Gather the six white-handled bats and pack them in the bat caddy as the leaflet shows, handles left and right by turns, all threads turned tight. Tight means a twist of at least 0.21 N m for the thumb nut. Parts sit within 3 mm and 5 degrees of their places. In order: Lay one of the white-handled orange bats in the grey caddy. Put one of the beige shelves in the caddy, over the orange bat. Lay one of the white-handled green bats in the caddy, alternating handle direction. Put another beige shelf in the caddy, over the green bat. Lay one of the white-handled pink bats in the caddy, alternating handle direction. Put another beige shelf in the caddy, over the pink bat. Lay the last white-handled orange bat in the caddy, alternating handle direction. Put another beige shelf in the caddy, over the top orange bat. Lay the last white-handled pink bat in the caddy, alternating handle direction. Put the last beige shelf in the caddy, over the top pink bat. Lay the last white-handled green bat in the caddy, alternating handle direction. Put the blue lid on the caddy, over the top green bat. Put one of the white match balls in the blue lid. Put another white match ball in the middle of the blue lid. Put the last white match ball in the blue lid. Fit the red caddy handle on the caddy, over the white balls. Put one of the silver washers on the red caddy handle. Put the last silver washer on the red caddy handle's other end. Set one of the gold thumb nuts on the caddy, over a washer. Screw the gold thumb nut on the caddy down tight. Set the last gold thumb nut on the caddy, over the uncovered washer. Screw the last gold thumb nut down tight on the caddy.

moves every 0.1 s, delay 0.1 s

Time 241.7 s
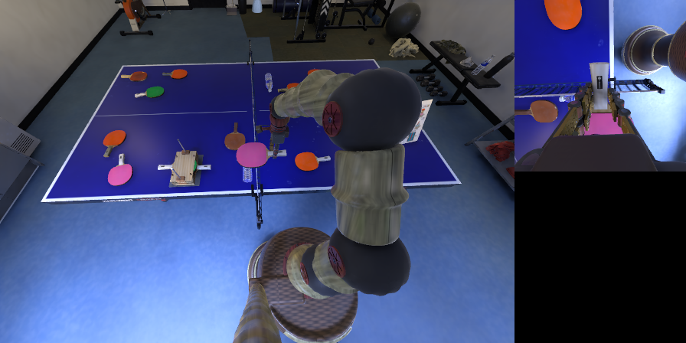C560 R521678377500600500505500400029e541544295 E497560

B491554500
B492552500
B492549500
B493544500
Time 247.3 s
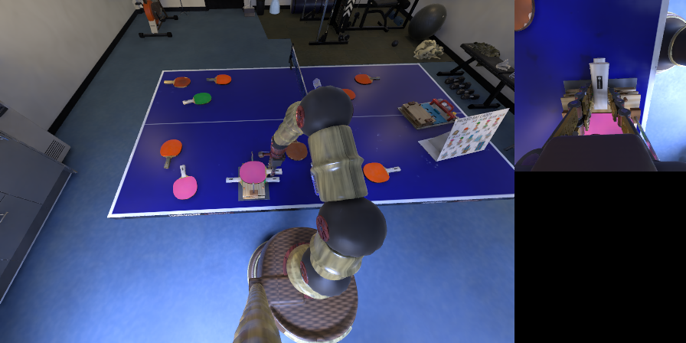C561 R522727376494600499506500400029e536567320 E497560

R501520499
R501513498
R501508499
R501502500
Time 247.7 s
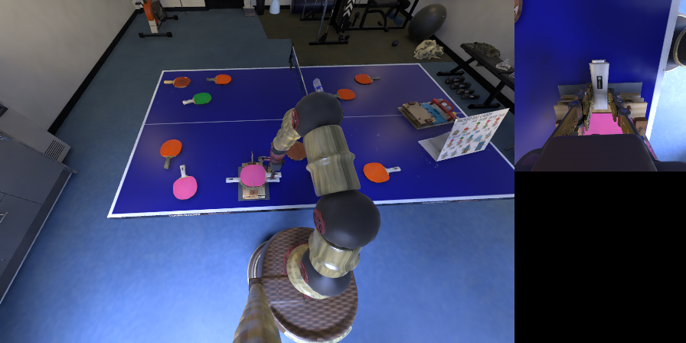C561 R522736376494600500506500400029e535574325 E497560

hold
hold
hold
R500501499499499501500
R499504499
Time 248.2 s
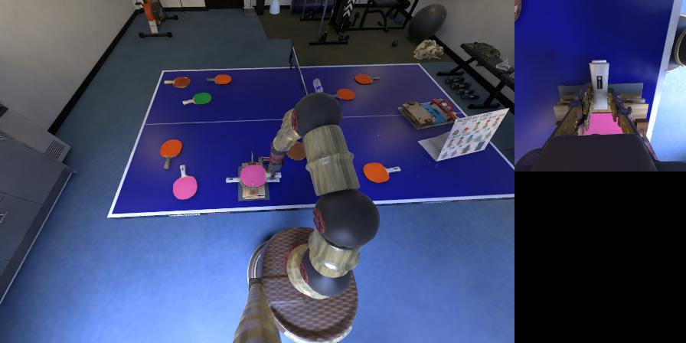C560 R522736376493600500506500400029e535575325 E497560

R499506500
R499507499500500500500
R500506499
R501504499
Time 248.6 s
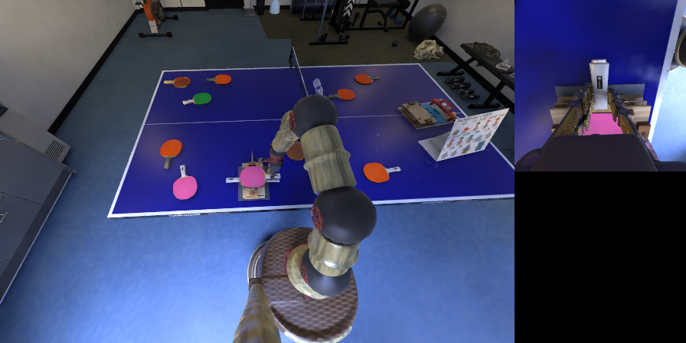C561 R521740376494600499507499400029e534577327 E497560

R501503499
R501502499
hold
hold
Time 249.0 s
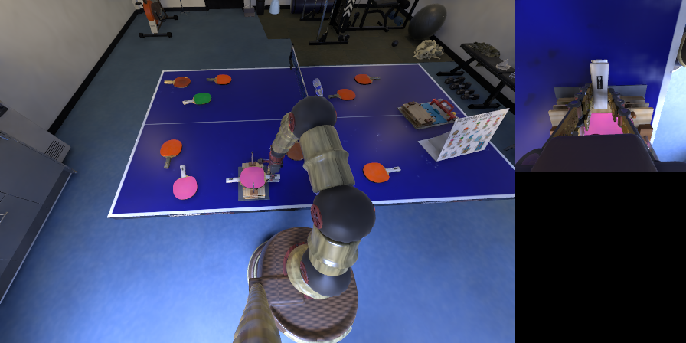C560 R521742376493600500507500400029e534579328 E497560

R501500499499500500517
hold
hold
hold
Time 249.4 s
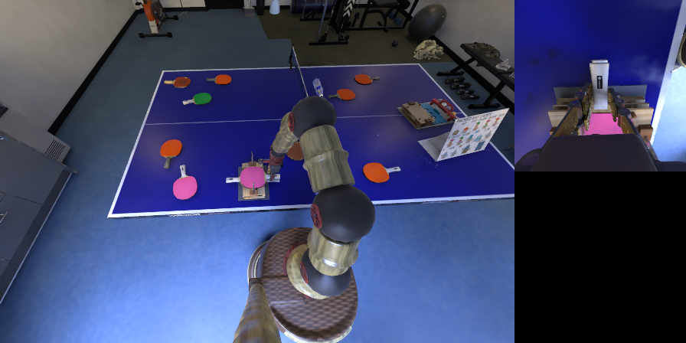C560 R521742376493600499507500400029e534579329 E497560

hold
hold
hold
hold
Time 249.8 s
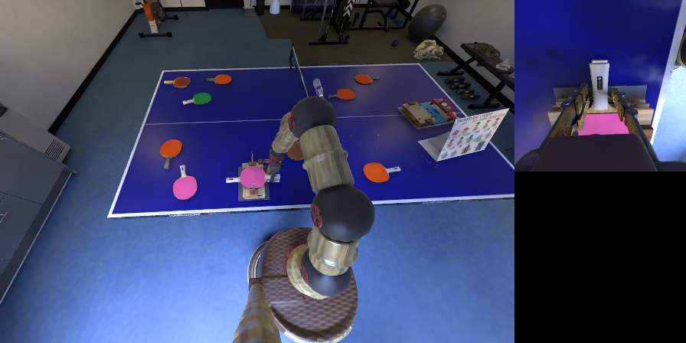C561 R521742376493600499507499400046e534580329 E497560

R501497499
R501492499
R502485499
R502478499
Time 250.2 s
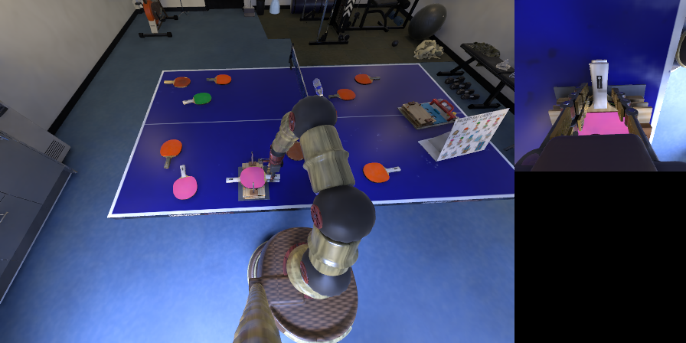C561 R521740376493600499507499400046e534579328 E497560

R502472499
R502464500
R501457499
R501451499
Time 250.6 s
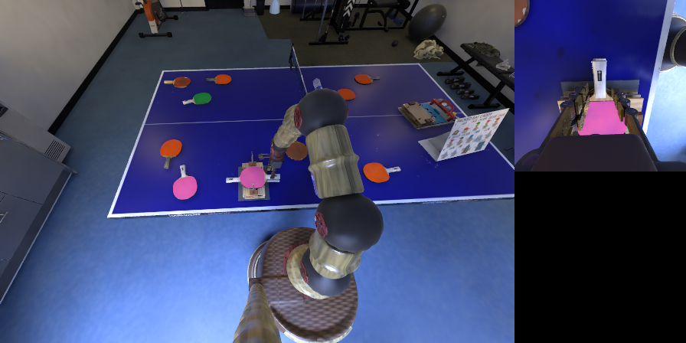C561 R522727376493600499507500400046e536570322 E497560

R501447499
R501446499
R501446500
R503447502499502500500
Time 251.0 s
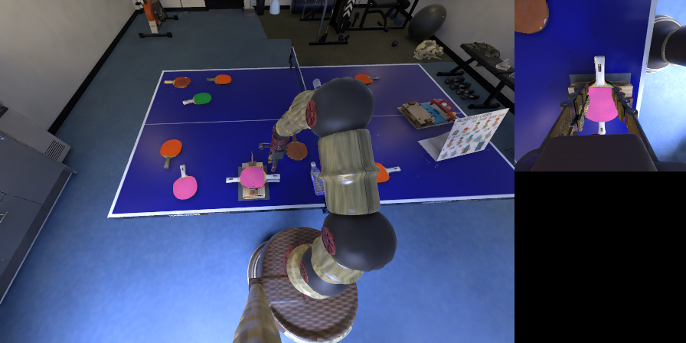C560 R522705376493600499507500400046e537557311 E497560

R506449506500504500522
R513457512500507501500
R519467518499511502500
R526480528499516503500
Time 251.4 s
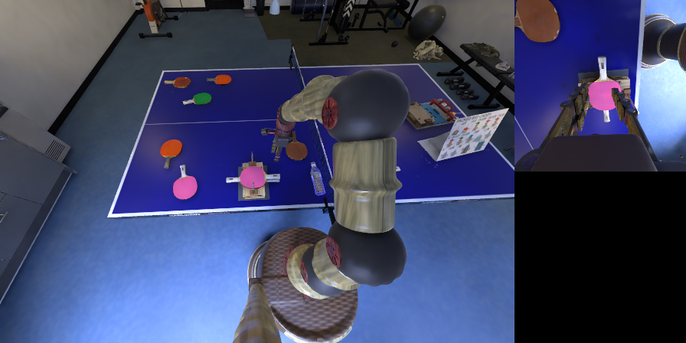C560 R525686381492600501499500400046e540548301 E497560

R532490534500519504500
R535495537501521504500
R536495538501523503500
R536495537502523503500
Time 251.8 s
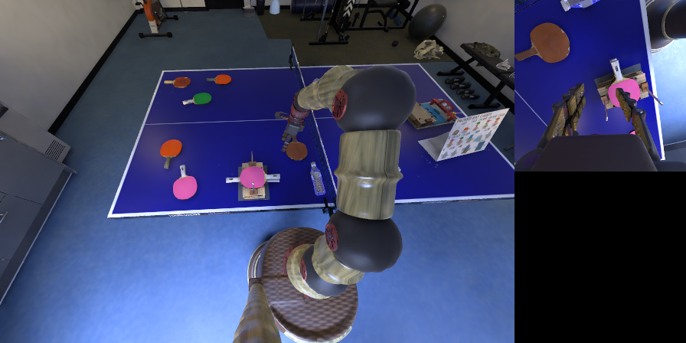C561 R538682395487599503470499405067e546550306 E497560

R536496537503522503500
R536496538503522503500
R536496538503523503500
R536497538504523503500
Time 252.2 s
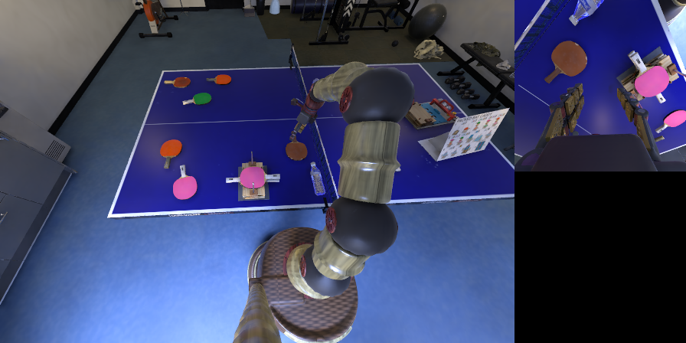C561 R553681412484598510440499420068e554555315 E497560

R536496538504523502500
R536496538504523501500
R536496538505523501500
R534497536505522501500
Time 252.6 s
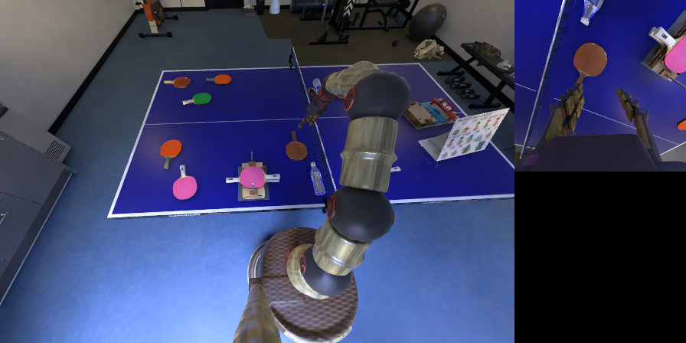C561 R569680429486597520416499445068e560562322 E497560

R531496534505520501500
R526496529504517500500
R520497522503513500500
R513497515503509500500
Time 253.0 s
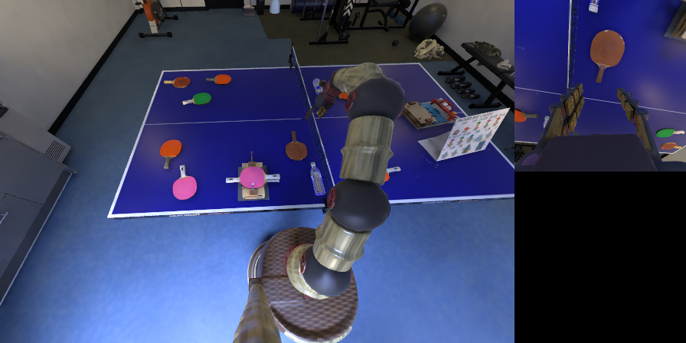C561 R582679443491596527404499470068e565568328 E497560

R508497508502506499500
R503497503502503499500
hold
hold
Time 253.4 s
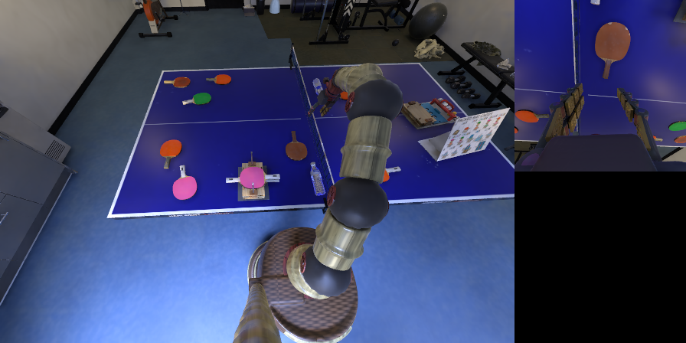C561 R585679446493595530403500478068e567571330 E497560

hold
hold
R498499498
R497498498
hold
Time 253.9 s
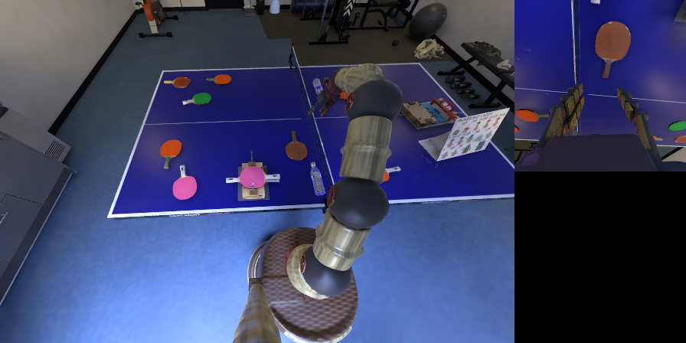C561 R585679446493595531403500478068e567571330 E497560

hold
hold
R499499499 B497499500
B486494500
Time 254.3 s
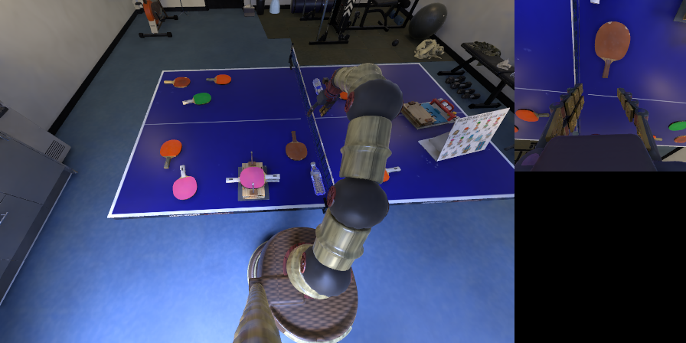C561 R584679446493595531403500478068e566570330 E497560

B472488500
B460483501
B455481501
B457481500
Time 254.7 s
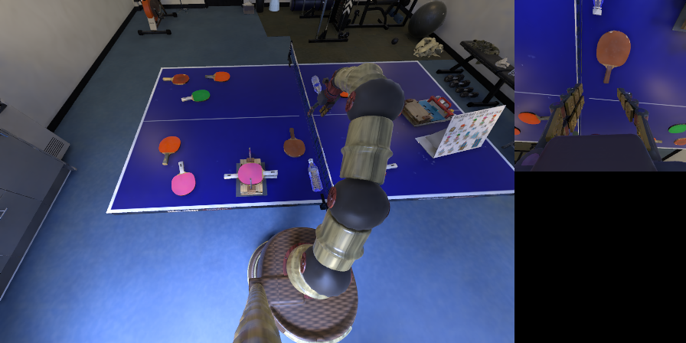C561 R585679444494595530403501478068e567569326 E497560

B465485500
R498504506499500500500 B479491500
B492494500
B497488500
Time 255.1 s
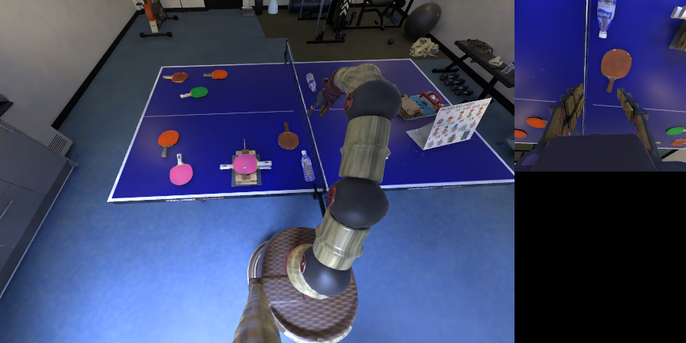C560 R584679449493595531403500478068e565572335 E497560

B495476500
B491465500
R508493492 B489457500
B488452500
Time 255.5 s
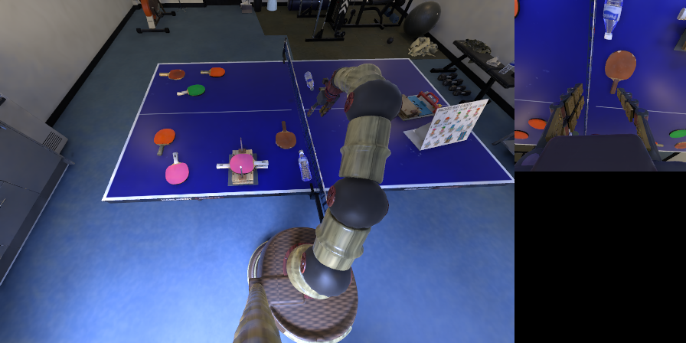C561 R586679446494595530403501478068e570570328 E497560

B487451500
B488454500
B490461500
B493471500
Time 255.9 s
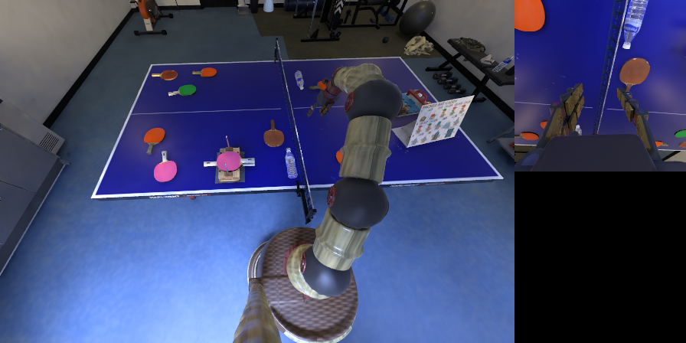C561 R584679447493595530403500478068e565571331 E497560

B496483500
B498491500
B499487500
B500475500
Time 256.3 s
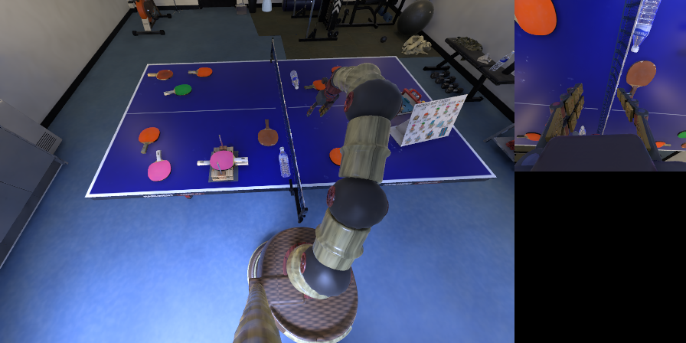C561 R583679447493595530403500478068e565571331 E497560

B500463500
B500453500
B500445500
B501442500
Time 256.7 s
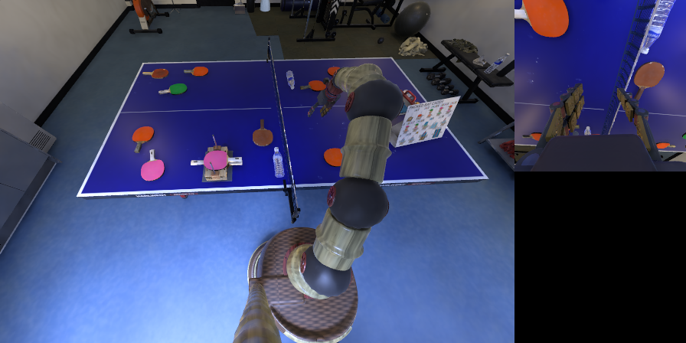C561 R586679446494595530402500478068e569571330 E497560

B500443500
B500448500
B500457500
B500468499
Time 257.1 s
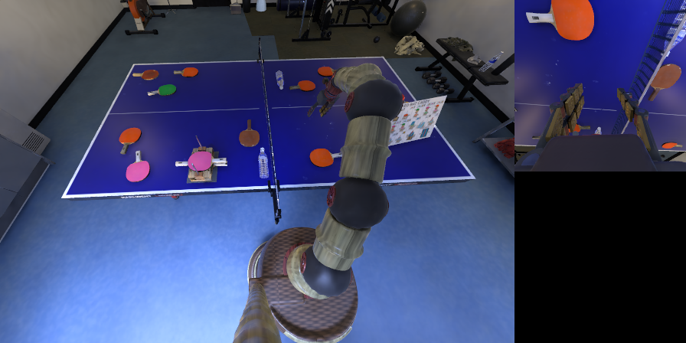C561 R584679446493595530403500478068e565571330 E497560

B500481499
B500492500
B501494500
B503489500
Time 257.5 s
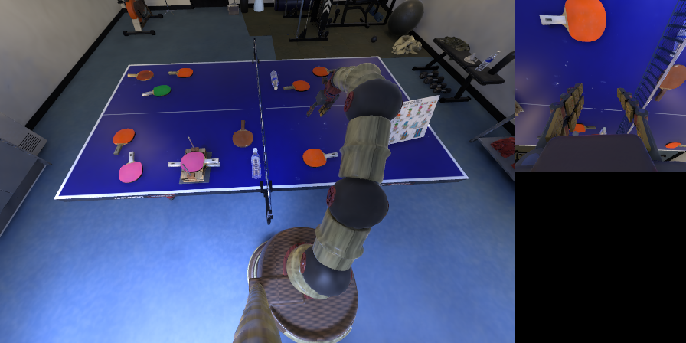C561 R583679446493595530403500478068e564571330 E497560

B505482500
B507474500
B509467500
B511462501
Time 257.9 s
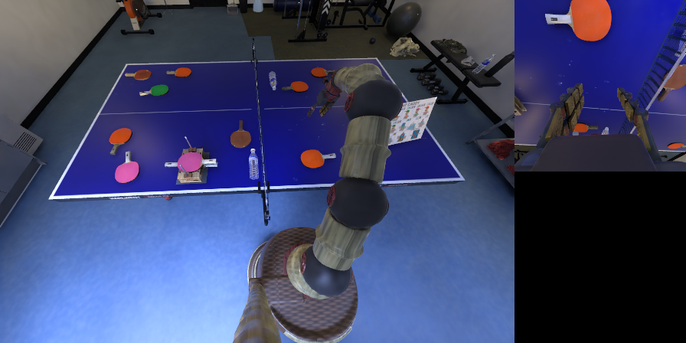C561 R585679447494595530403501478068e568571331 E497560

B512456500
B513451500
B514446500
B515441500
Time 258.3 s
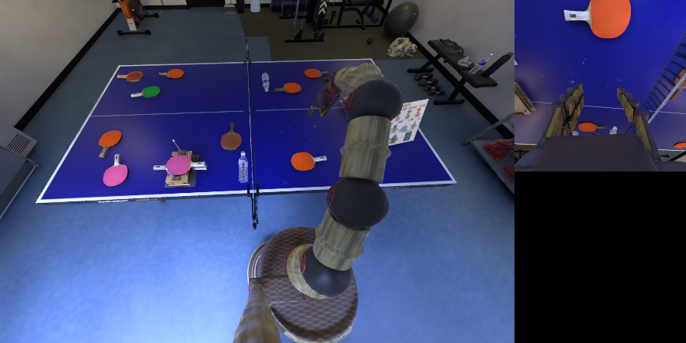C561 R585679447493595530403500478068e567571331 E497560

B517438500
B518435500
B518432500
B518430500
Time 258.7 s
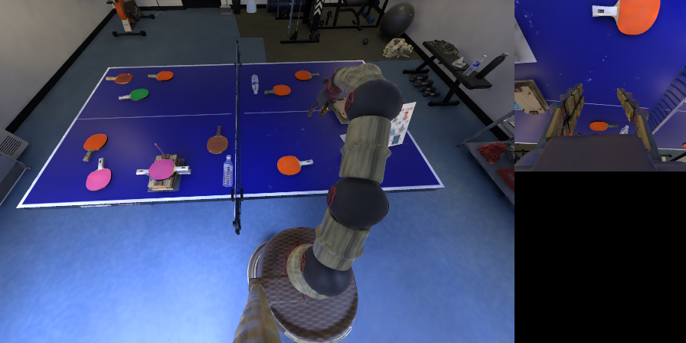C561 R585679447493595530403500478068e567571331 E497560

B518430500
B518430499
B518430499
B518431500
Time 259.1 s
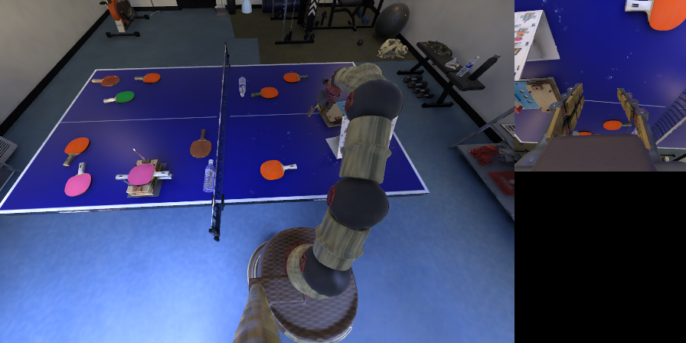C561 R584679446493595530403500478068e566571330 E497560

B518432500
B518435500
B517438500
B515442500
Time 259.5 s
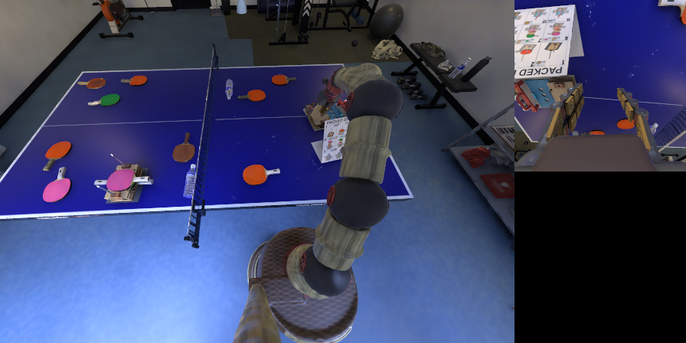C561 R584679446493595530403500478068e566571330 E497560

B514446500
B513451500
B511457500
B510463500
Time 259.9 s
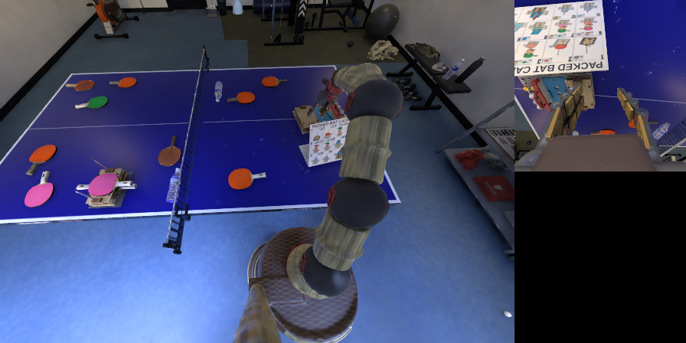C561 R584679446493595530403500478068e566570330 E497560

B508469500
B507475500
B505481500
B503488500
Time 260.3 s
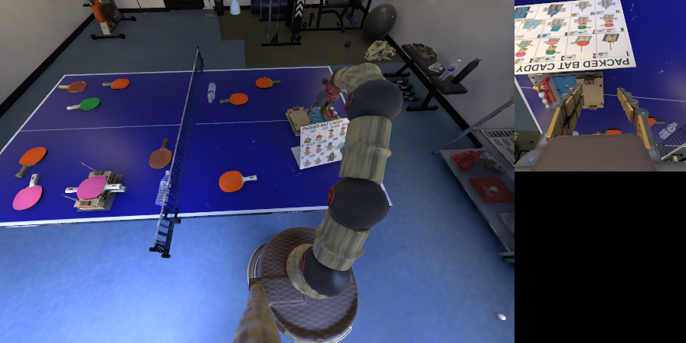C561 R583679446493595530403500478068e565570330 E497560

hold
hold
hold
B502500500
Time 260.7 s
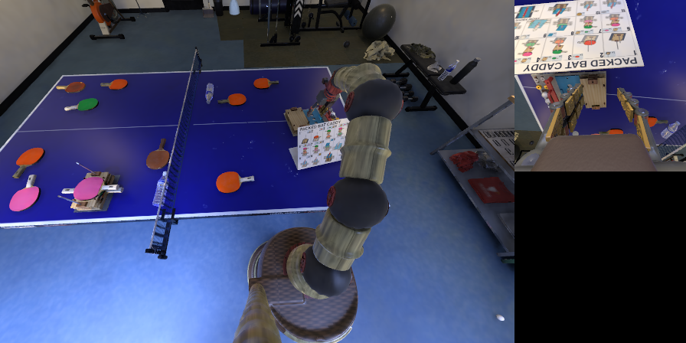C561 R584679446493595530403500478068e566570330 E497560

B507500500
B515500501
B521500501
B526500501
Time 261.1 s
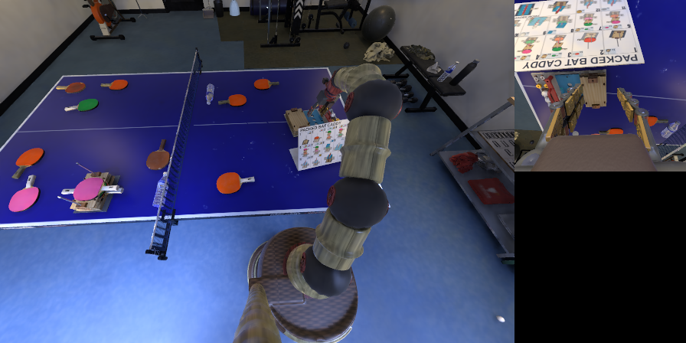C560 R584679448493595531403500478068e566571332 E497560

B528500502
B528500502
B524500501
B519500501
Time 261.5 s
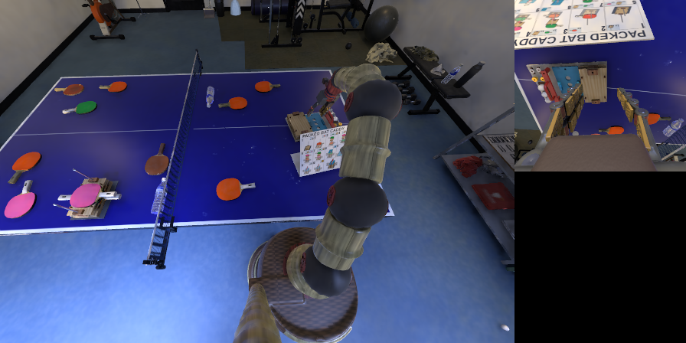C561 R584680446493595530403500478068e567571330 E497560

B512500501
hold
hold
R500501501
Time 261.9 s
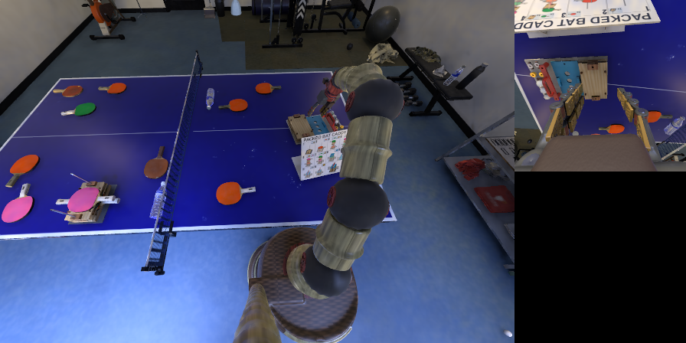C561 R584679445493595530403500478068e567570329 E497560

R502508508
R503518515
R505524520
R506531521
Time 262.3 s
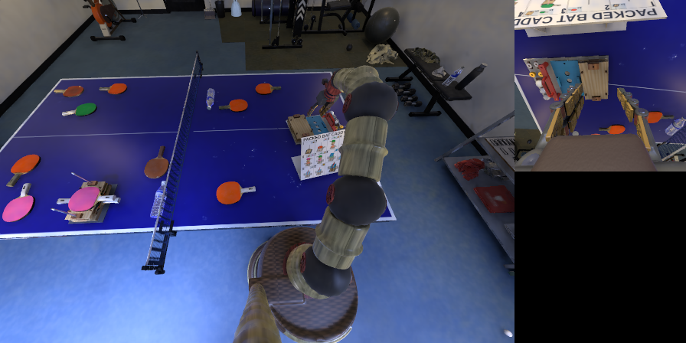C561 R585683450493595530403500478068e568575335 E497560

R506536521
R506540518
R505542514
R503545509
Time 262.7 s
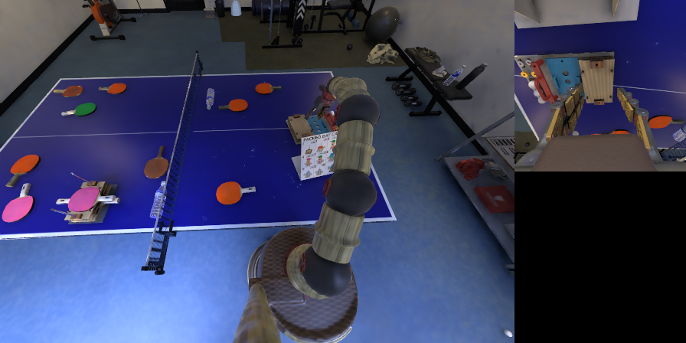C561 R588699459493595529403500477068e570591343 E497560

R501545506
R500546502
R500545500
R500540498
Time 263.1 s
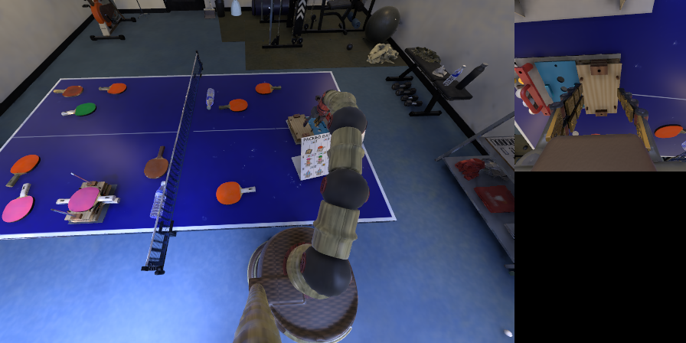C561 R589719462493595530403500478068e571606349 E497560

R499533498
R499523498
R499514498
R499505498
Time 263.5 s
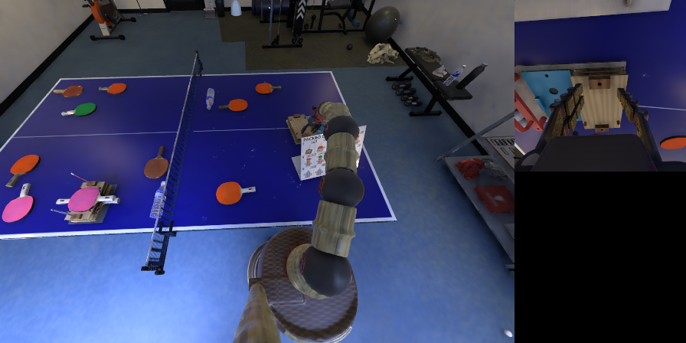C561 R589735462493595530403500478068e572616351 E497560

hold
hold
hold
hold
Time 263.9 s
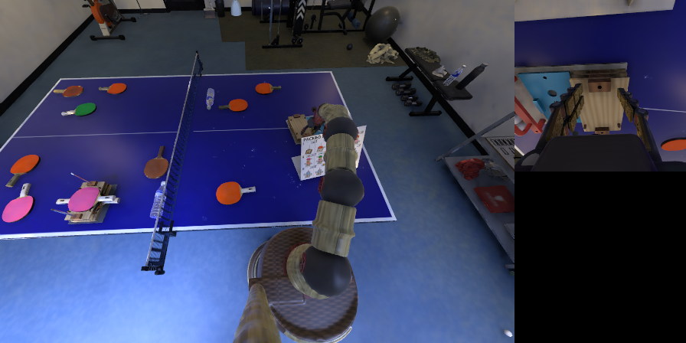C561 R589737462493595530403500478068e572617352 E497560

R499500499
R499501499
R499502499
R500503500
R500504499
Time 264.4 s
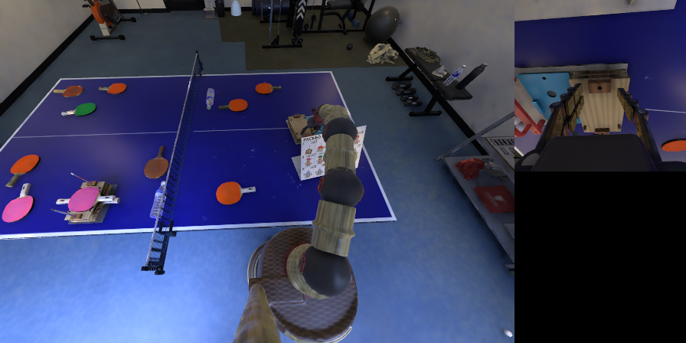C561 R589738462493595530403500478068e572618352 E497560

R499504499
R499503499
R499503498
R499503498
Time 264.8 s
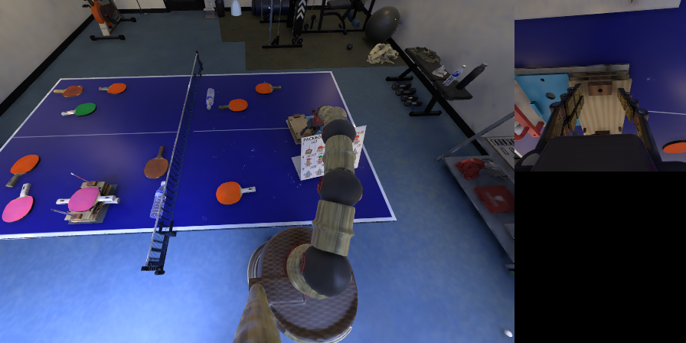C561 R589740463493595530403500478068e572621352 E497560

R499503498
R499503498
R499503498
hold
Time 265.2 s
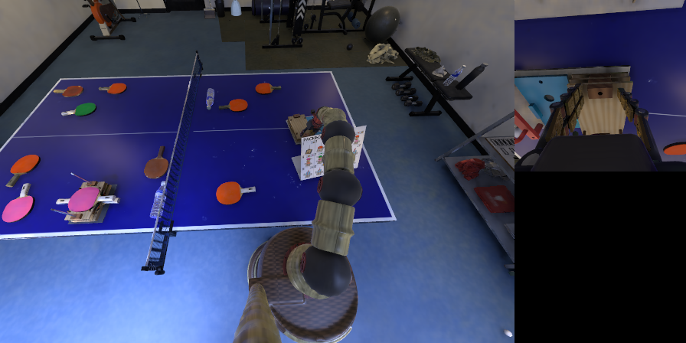C561 R589743463493595530403500478068e572622353 E497560

hold
R499497499500500500460
R499498499500500500460
R499498499500500500460
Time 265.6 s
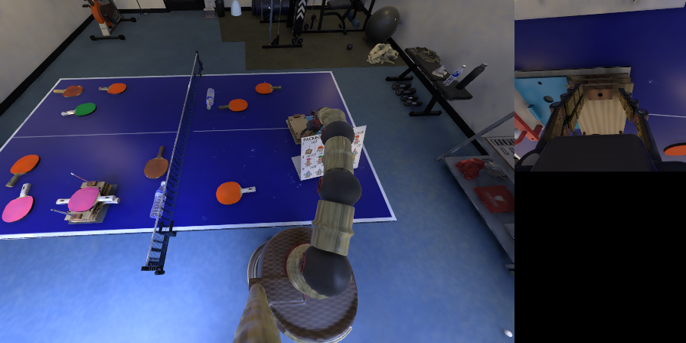C561 R589743463493595530403500478068e572623353 E497560

hold
R499497498500500500460
R499497498500500500460
R499497499500500500460
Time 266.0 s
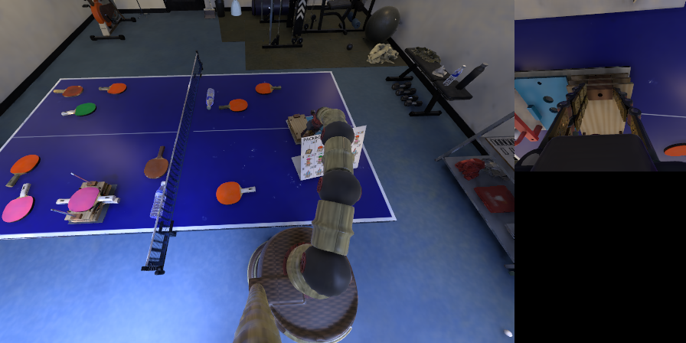C561 R589744463493595530403500478050e572623353 E497560

R499497499501500500490
R499497499501500500490
R499497498500500500490
hold
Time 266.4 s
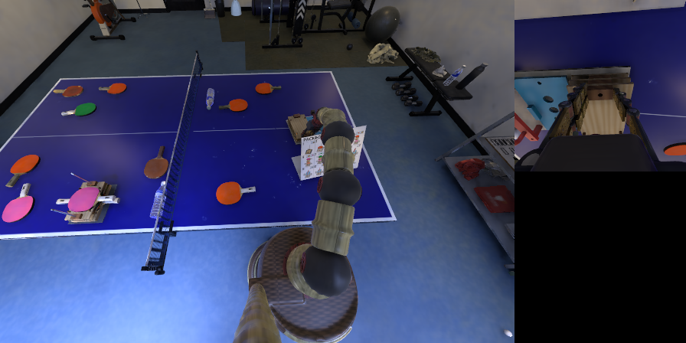C561 R589744463493595530403500478050e572623353 E497560

hold
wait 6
R500497499
hold
hold
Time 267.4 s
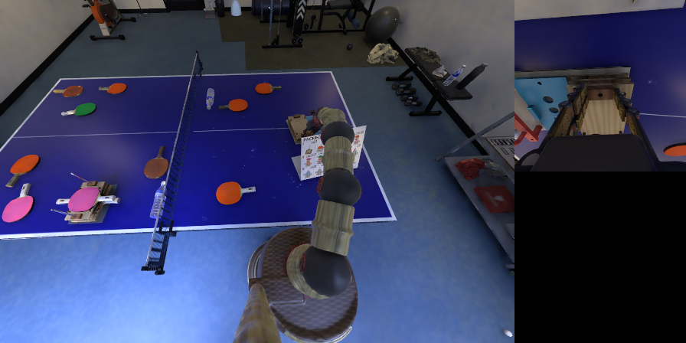C561 R589743463493595530403500478049e573623353 E497560

R499497498
hold
R499496499
R499494499
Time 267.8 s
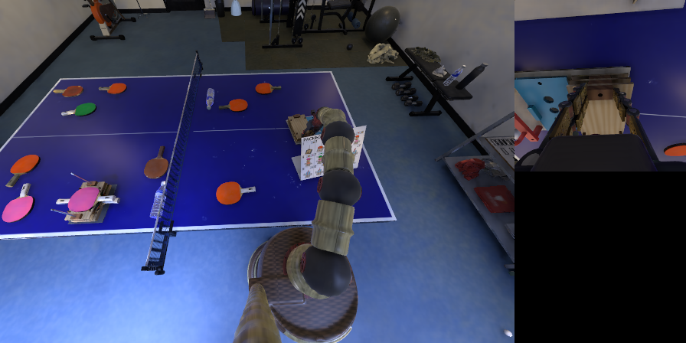C561 R589743462493595530402500478049e573623353 E497560

R499491499
R499487498
R499485497
R498483496
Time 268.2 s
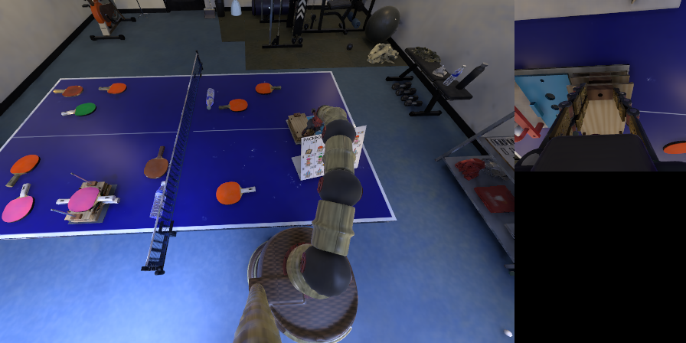C561 R589740462493595530403500478049e572621352 E497560

R498480496
R498474496
R498469494
R498463493
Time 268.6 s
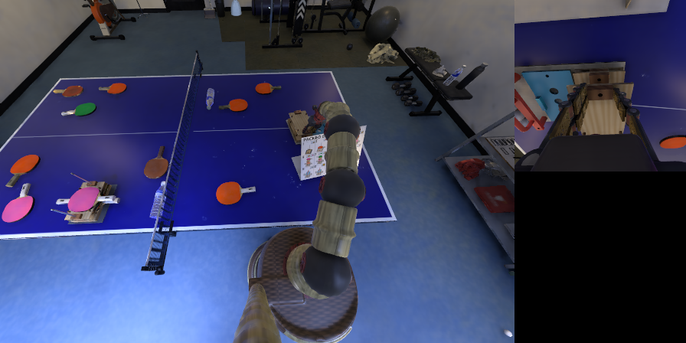C561 R589732461493595530402500478049e572614351 E497560

R498458493
R498452492
R497448491
R497447491
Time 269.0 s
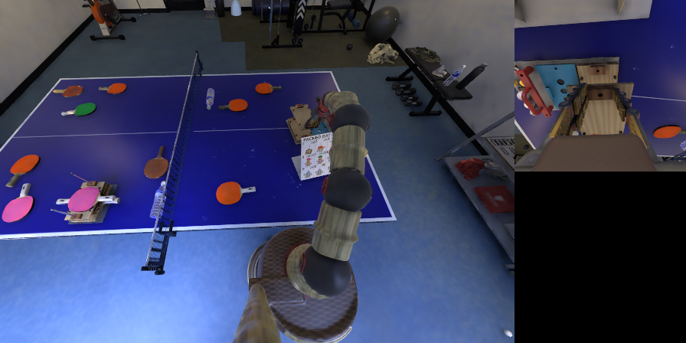C561 R588714459493595530402500478049e571600346 E497560

R497448491
R496453491500498500500
R494458491500496500500
R491466491500494500500
